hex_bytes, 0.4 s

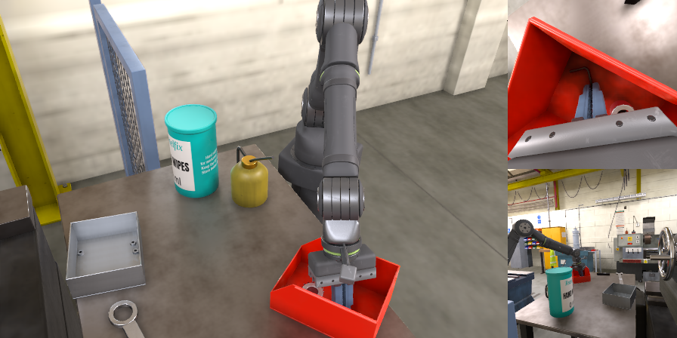R 165 715 511, 7 94 -33, -98 0 -20, 4. Camera 736, 0 60 80, 100 0 0

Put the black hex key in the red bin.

7FB7FF812800800800D52
